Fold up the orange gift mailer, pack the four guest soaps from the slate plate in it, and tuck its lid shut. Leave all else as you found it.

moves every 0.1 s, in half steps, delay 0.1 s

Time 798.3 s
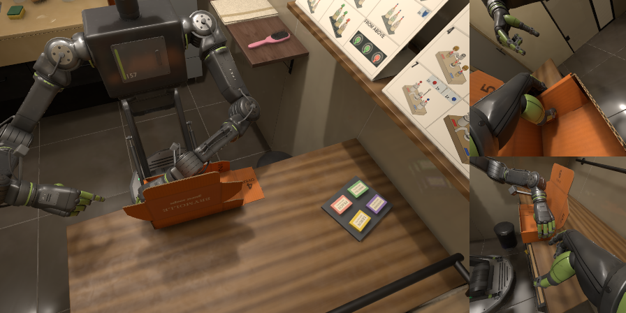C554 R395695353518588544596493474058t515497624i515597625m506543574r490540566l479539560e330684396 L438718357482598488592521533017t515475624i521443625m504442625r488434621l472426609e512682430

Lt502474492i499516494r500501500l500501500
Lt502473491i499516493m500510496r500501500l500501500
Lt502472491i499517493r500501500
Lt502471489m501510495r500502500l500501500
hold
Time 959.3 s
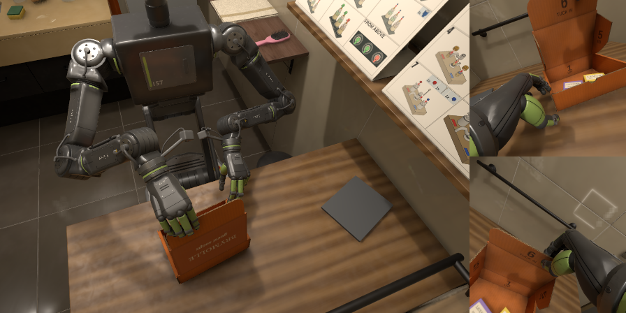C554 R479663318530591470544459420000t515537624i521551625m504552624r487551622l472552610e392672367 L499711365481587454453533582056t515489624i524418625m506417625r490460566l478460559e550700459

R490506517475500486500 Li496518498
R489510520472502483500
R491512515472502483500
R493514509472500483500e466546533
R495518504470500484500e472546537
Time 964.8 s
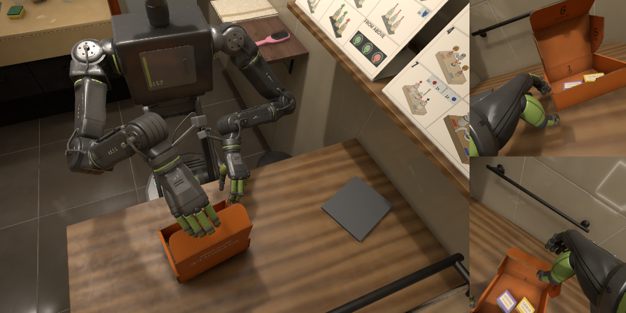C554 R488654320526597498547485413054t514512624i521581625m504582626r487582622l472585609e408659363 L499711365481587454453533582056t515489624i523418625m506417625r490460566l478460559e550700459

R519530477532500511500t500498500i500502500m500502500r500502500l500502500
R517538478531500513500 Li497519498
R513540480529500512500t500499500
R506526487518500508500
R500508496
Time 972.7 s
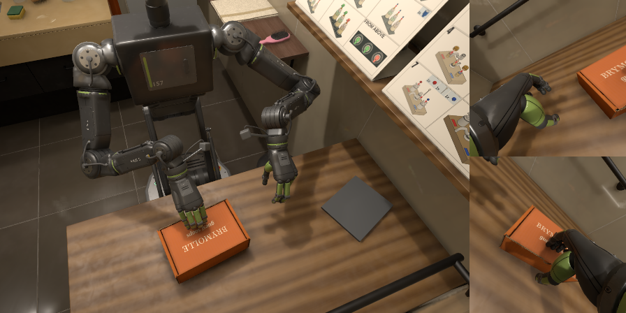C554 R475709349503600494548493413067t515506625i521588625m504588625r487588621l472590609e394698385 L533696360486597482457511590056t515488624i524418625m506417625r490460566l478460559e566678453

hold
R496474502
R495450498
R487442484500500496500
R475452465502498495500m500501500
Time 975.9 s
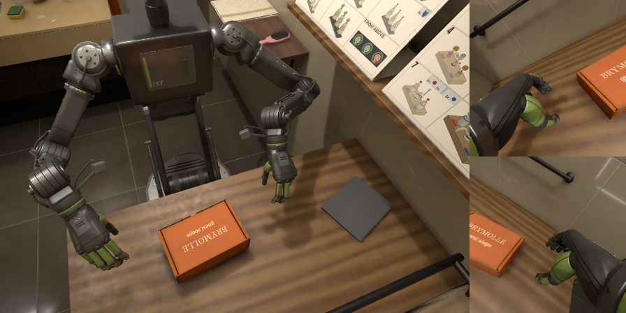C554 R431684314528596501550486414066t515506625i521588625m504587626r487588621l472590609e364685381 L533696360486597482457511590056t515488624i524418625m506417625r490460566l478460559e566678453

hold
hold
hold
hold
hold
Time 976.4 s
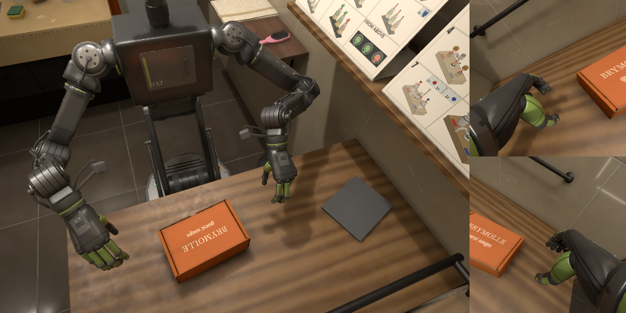C554 R431684314528596501550486414066t515506625i521588625m504587626r487588621l472590609e364685381 L533696360486597482457511590056t515488624i524418625m506417625r490460566l478460559e566678453

done
